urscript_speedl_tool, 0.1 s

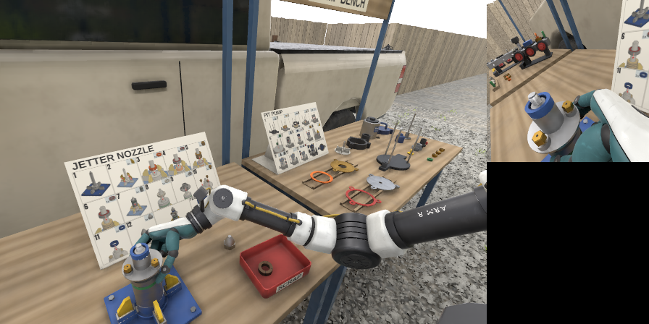R -189 458 339, -25 50 -83, -96 0 29, 50, tips 15 12 125, 23 77 126, 6 77 125, -10 43 56, -22 42 51. Base. Camera 1377, 2 47 88, 100 -5 0

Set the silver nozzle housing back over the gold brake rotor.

speedl(in_tool([0.003, -0.001, -0.003, 0.00, 0.00, 0.00]), a=5)
rq_move(132)
set_thumb([-0.014, -0.131, 0.020])
set_index([0.000, 0.065, 0.010])
set_middle([0.000, 0.065, 0.015])
set_ring([0.000, 0.000, 0.000])
set_little([0.000, 0.000, 0.000])
set_base([0.000, 0.000, 0.00])
